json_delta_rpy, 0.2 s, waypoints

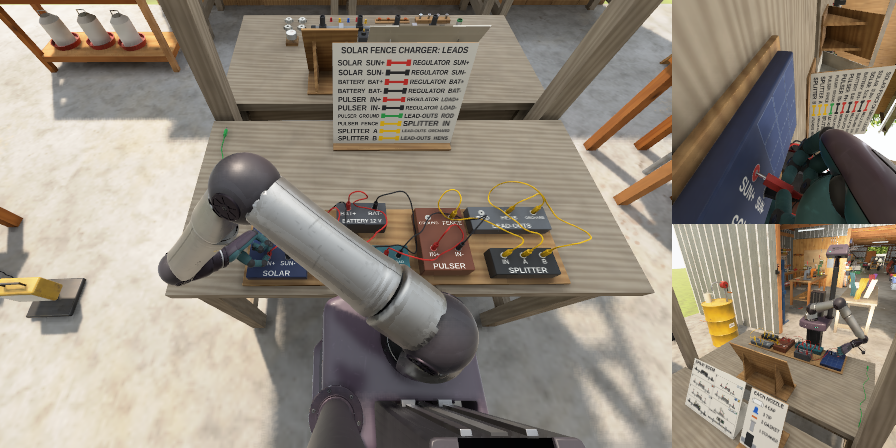R 294 332 915, -14 -78 -61, 99 -16 -1, 0, tips 17 36 106, 18 57 108, 7 45 63, -10 43 56, -22 41 51. Base. Head 0 62. Camera 6 155 1643, 47 0 -88, 0 -100 0

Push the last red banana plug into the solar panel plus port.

{"arm": {"position": {"x": 2.6, "y": 10.7, "z": -2.7}, "rotation": {"roll": 0.3, "pitch": 0.3, "yaw": 0.2}, "thumb": {"thumb_x": 4.0, "thumb_y": 21.1, "thumb_z": -14.3}, "index": {"index_x": 5.0, "index_y": -21.2, "index_z": -17.1}, "middle": {"middle_x": 0.0, "middle_y": 0.1, "middle_z": 0.0}, "ring": {"ring_x": -0.1, "ring_y": -0.6, "ring_z": 0.5}, "little": {"little_x": 0.5, "little_y": -0.4, "little_z": 0.3}}}
